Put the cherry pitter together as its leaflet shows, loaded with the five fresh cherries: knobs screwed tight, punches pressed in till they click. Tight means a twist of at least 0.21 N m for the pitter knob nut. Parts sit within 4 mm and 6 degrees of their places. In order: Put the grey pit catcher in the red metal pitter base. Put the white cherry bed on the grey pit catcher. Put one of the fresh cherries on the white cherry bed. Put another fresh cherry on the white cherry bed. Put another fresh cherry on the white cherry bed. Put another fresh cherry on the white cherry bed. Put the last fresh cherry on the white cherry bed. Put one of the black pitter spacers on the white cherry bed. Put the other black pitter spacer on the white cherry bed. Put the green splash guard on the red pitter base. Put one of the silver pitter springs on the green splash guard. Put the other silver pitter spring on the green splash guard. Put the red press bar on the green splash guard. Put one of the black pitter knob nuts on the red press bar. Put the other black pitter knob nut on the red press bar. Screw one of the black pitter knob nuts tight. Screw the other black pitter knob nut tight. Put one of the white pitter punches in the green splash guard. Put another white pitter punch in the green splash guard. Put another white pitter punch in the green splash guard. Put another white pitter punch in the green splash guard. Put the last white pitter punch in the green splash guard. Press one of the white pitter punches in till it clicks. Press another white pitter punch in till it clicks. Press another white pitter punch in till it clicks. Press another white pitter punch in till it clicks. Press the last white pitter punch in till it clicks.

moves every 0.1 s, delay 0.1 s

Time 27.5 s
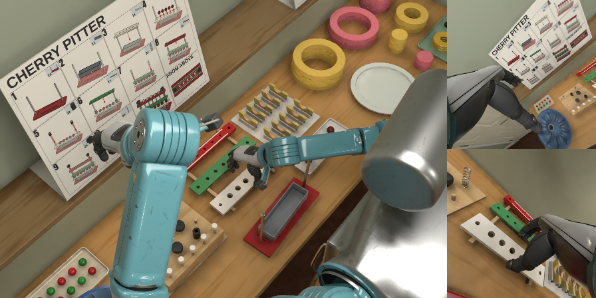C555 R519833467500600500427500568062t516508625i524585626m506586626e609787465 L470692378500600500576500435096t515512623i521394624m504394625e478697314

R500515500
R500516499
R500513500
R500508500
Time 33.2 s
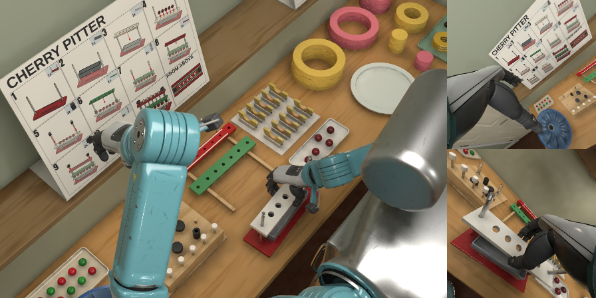C555 R543820442501600500420501561044t515515624i524574625m506575625e623789465 L470692378500600500576500435096t515512623i521394624m504394625e478697314

R500524500
R500517500
R501509500
hold
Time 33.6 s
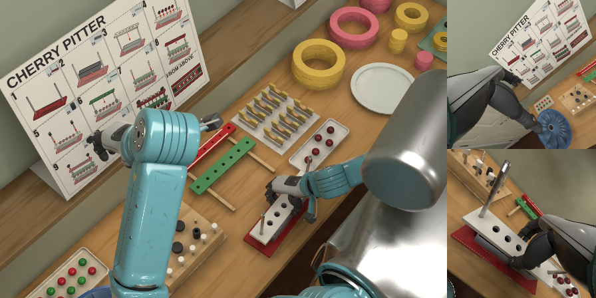C555 R543831442501600500420501561044t515515624i524574625m506575625e627790463 L470692378500600500576500435096t515512623i521394624m504394625e478697314

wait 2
Rt500514498i499493499m500493498
Rt501500500i500499500m500499500
R499499500t500499500i500501500m500501500
Rt500499500i500502500m500502500
Rt500499500i500502500m500502500
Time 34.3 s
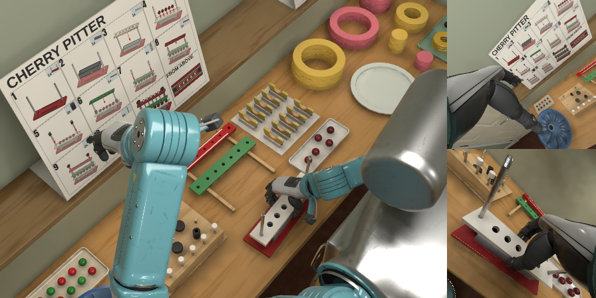C555 R543832442500600500420501561048t515513625i524576625m506576626e627790463 L470692378500600500576500435096t515512623i521394624m504394625e478697314

Rt500498500i500503500m500503500
Rt500493500i500508500m500508500
Rt500494500m500508500
Rt500497500
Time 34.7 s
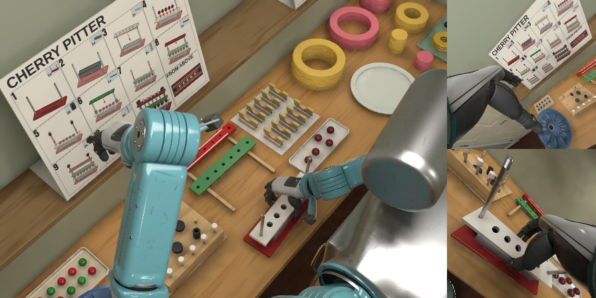C555 R543831442500600500420501561057t515509625i524581625m506581626e627790463 L470692378500600500576500435096t515512623i521394624m504394625e478697314

hold
Rt500501500
R500498500
R500492501500499500500
R499485503500498500500
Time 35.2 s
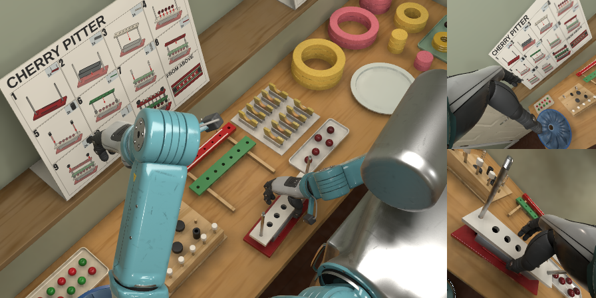C555 R543831442501600500420501561062t515508625i524585625m506585626e627790463 L470692378500600500576500435096t515512623i521394624m504394625e478697314

R497480512500495501500
R493479526500490501500
R492481540501485501500
R495485549501483501500e516465538
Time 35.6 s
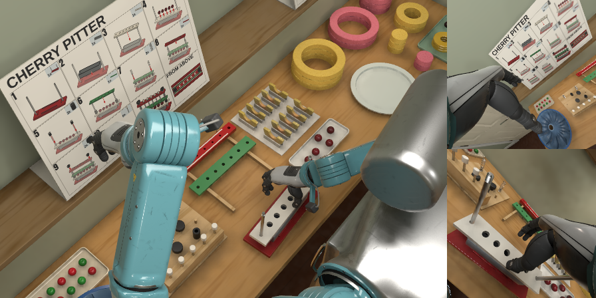C555 R542824447500600500416500554062t515508625i524585625m506585626e627787468 L470692378500600500576500435096t515512623i521394624m504394625e478697314

R502490552501482502500
R512496552500481502500
R523505548500481502500
R534514540500482502500
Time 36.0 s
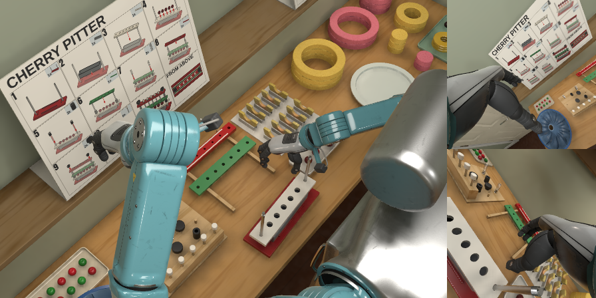C555 R542820468498600501405498530062t515508625i524585625m506585626e637771482 L469692378500600500576500435096t515512623i521394624m504394625e478697314

R540522530500482502500
R540526523500483502500
R534524517500486502500
R524518511500490502500
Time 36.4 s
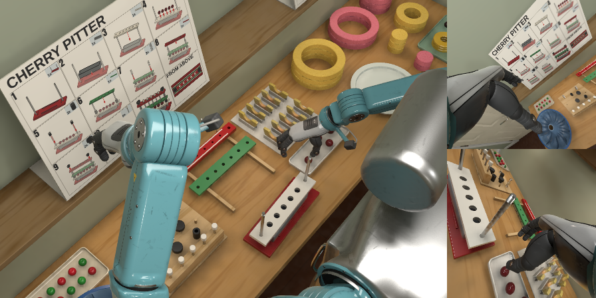C555 R558828482495600500400495504062t515508625i524585625m506585626e652757486 L470692378500600500576500435096t515512623i521394624m504394625e478697314

R513511507500494501500
R505505503500497500500
hold
R501501500
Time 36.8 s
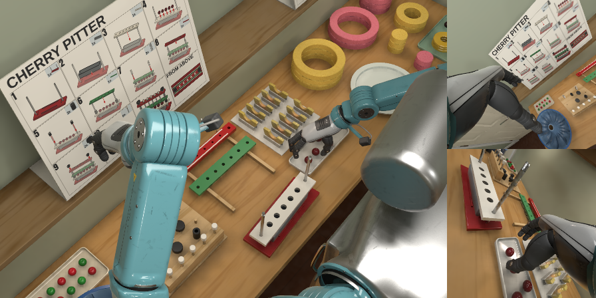C555 R564833485493600500400493494062t515508625i524585625m506585626e655753487 L470692378500600500576500435096t515512623i521394624m504394625e478697314

hold
hold
hold
R500501499t500505500i500494500m500494500
R500502499t500511500i500489500m500489500
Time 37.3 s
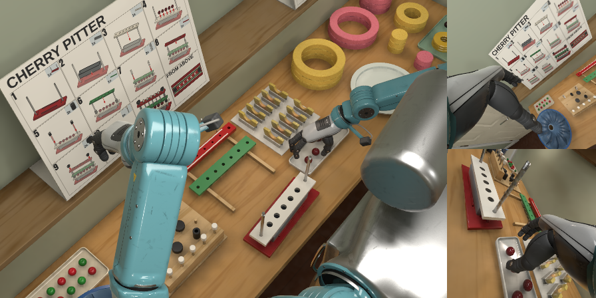C555 R565833485493600500400493494062t515508625i524585625m506585626e655753487 L470692378500600500576500435096t515512623i521394624m504394625e478697314

R500503500t500511500i500488500m500488500
R500505500t500511500i500489500m500488500
R501509500t500509500i500495500m500494500
R501513499t500503500i500496500m500496500
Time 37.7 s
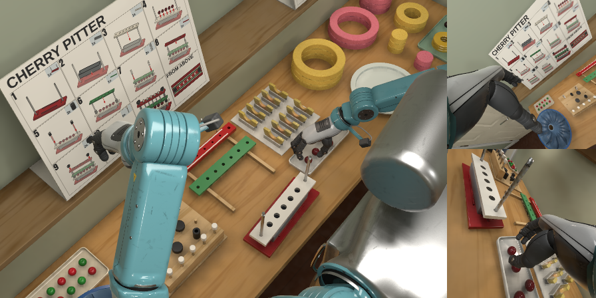C555 R565835485493600500400493494036t515520625i524571625m506571626e655754486 L470692378500600500576500435096t515512623i521394624m504394625e478697314

R501514500i500499500
R500513500t500504499i499496499m500497499
R500508500t500502500i500499500m500499500
hold
